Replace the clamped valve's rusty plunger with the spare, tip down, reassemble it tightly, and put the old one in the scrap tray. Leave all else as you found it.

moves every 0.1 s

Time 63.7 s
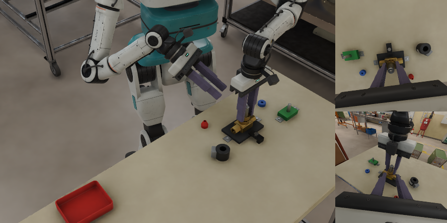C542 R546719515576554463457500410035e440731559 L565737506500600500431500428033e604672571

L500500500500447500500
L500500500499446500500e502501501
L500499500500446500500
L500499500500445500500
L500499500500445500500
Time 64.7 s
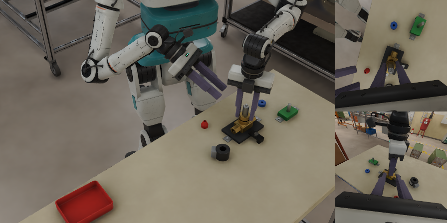C542 R546719515576554463457500410035e440730559 L565736507500600500597500474033e603675571

L500498499500445500500e499500499
L500498499500446500500
L500498499500446500500
L501498499500445500500
L501498499500445500500
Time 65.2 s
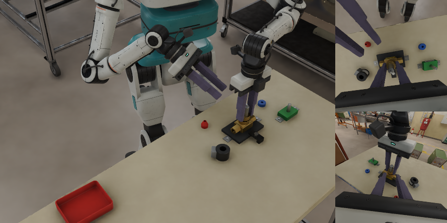C542 R546719515576554463457500410035e440731559 L565736506500600500571500571033e603677571

L501498500500445500500
L501497500500445500500e499502500
L501497500500446500500
L501497500500446500500
L501497500500449500500e499500499
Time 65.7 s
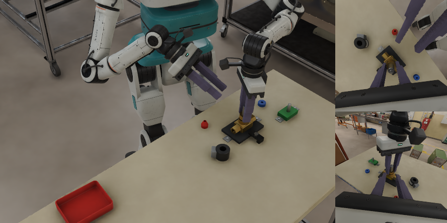C542 R546719515576554463457500410035e440730559 L565736506500600500474500597033e602680571

L501497500500468500500
L500499500500489500500
L499500500
hold
hold
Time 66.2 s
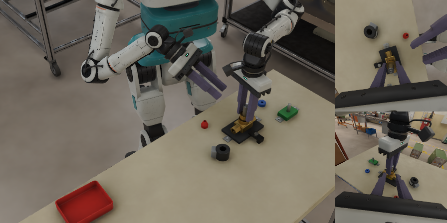C542 R546719515576554463457500410035e440730559 L565736506500600500448500585033e602680571

hold
L500489500
L500478500
L501471500
R501501500 L506470501
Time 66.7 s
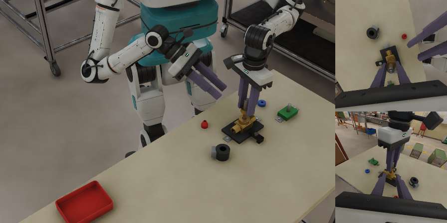C542 R546719515576554463457500410035e440730559 L565730506500600500448500586033e602676570

R507505497 L520477502
R514509494 L535487504501499500500
R520513491 L546494505501498500500
R522516489 L551496505500498500500
R518513491 L552496506500498500500
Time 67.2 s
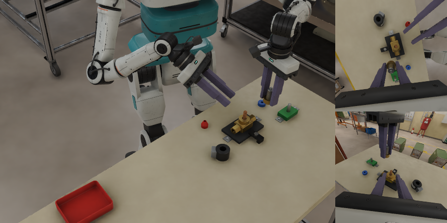C542 R555725512576554464457500410035e446732558 L585721508500600500446500584033e612673576

R512509494 L553496506500498500500e524494516
R506505498 L553496505500498499500
R502501500 L552496505500498499500
L549496505500498499500
L546496505500498500500
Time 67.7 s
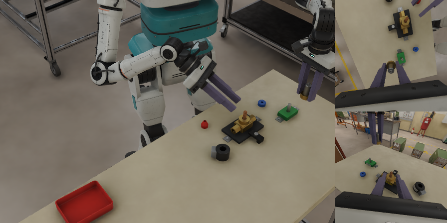C542 R558728510576554463457500410035e448732558 L614719512500600500443500582033e623671584

L535497504500498500500
L523498502
L510499500
L502499500
hold
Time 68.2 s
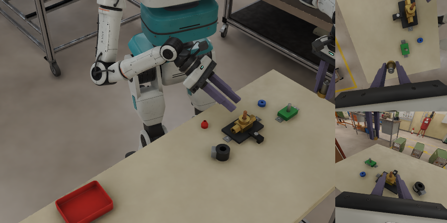C542 R558727510576554463457500410035e448732558 L625718513500600500442500581033e625669585

hold
hold
hold
R506505496
R513510493500500500496
R516511492
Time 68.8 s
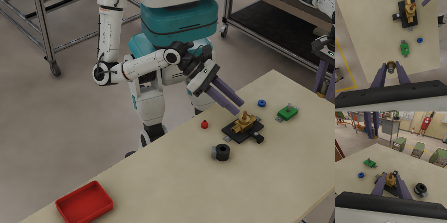C542 R562730508576554463457500410035e450732558 L625718513500600500442500581033e625669585

R516511493500500500493
R514509494
R510507495
R505504498
hold
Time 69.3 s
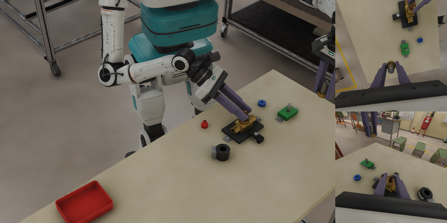C542 R567734505576554463457500410028e455732558 L625718513500600500442500581033e625669585

R500500500
hold
hold
hold
R500500500500500500472
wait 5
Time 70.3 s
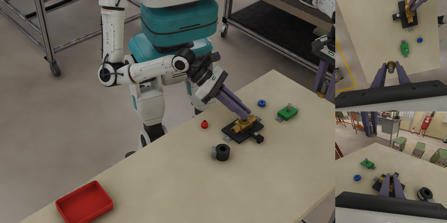C542 R567734505576554463457500410010e455732558 L625718513500600500442500581033e625669585

R500494500
R500484500
R495475497500501500500
R488470491500503500500e503494490
R477476483500505500500e495495492
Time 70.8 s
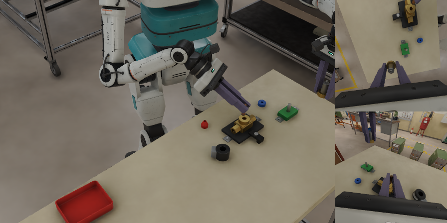C542 R565724503575554462455500411010e457730554 L625718513500600500442500581033e625669585

R465488476500508500500e483497497
R457496471500510500500e476499501
R455499470500510500500
R456500469500510500500
R456500469500511500500
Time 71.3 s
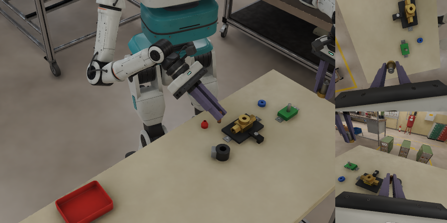C542 R542721488568554450440500420010e444729554 L625718513500600500442500581033e625669585

R455499469500511500500
R455499469499511501500
R455499469499511501500
R455499470500511500500
R455500470500510500500e486496504
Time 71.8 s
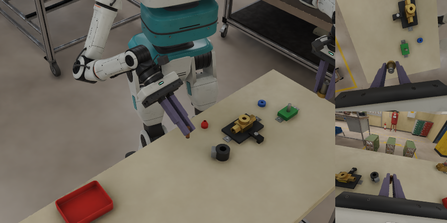C542 R517721471556554437425500434010e433726555 L625718513500600500442500581033e625669585

R455500470500510500500
R454499470500511500500
R455499470500511500500
R455499470500511501500
R454499470499511501500
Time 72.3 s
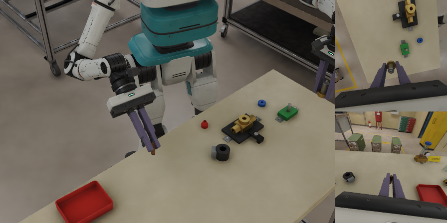C542 R492721454542554427414500450010e426723556 L625718513500600500442500581033e625669585

R454499470499511500500
R454499471500511500500
R455498471500511500500
R455499470500510500500
R454500471500510500500e500494492
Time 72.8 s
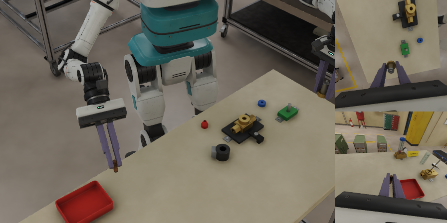C542 R467720438527554421405500468010e422718553 L625718513500600500442500581033e625669585

R454500471499511500500
R460508475500510501500
R470519481500507501500
R482525489499505500500
R492523496
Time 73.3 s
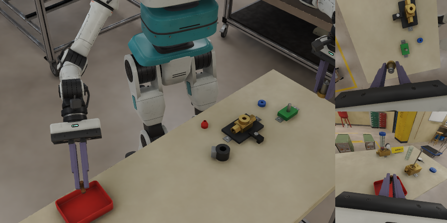C542 R448727426515554417402500482010e423717550 L625718513500600500442500581033e625669585

R499515499
R501507500
hold
hold
hold
hold
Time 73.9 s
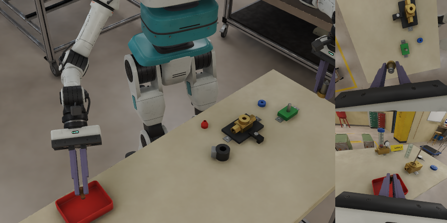C542 R448731425515554417401500483010e424718551 L625718513500600500442500581033e625669585

R500509500
R500518500
R500521500
R499520501
R500515501
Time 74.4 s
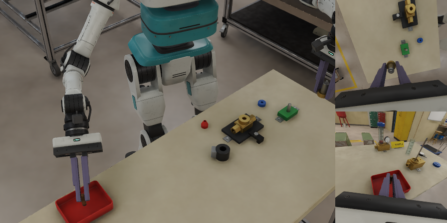C542 R448739425515554417401500483010e424720554 L625718513500600500442500581033e625669585

R500510500
R500505500
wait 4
R500500500500500500522
hold
hold
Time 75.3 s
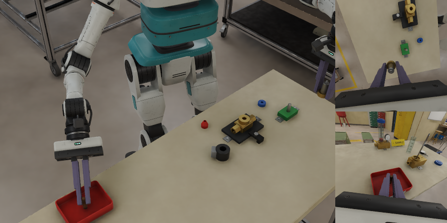C542 R448742425515554417401500483010e425721554 L625718513500600500442500581033e625669585

hold
hold
hold
R500494501
R499484503
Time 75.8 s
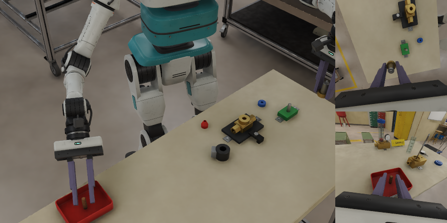C542 R448741425515554417401500483032e425721554 L625718513500600500442500581033e625669585

R500471507
R503460511500499500500
R512460516500497500500
R526468522501494500500e496498501
R538481526501491500500e500503504
